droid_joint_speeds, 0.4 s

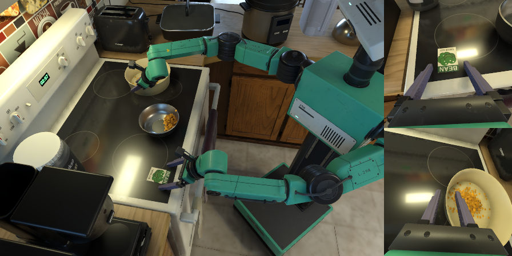R joints 85 75 -79 60 -133 68 43, 500 -651 973, 24 -67 -70, -82 -53 22, 36. L joints 66 -10 -53 40 -127 47 -12, 608 -208 930, 49 -56 -67, -75 -66 0, 80. Torso joints 734. Camera 740 196 1705, -33 -53 -78, -83 56 -4

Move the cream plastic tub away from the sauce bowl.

[0.00, 0.02, 0.00, 0.04, 0.00, 0.02, 0.01, 0.55, 0.00, 0.00, 0.00, 0.01, 0.00, 0.00, 0.01, 0.00, 0.000]
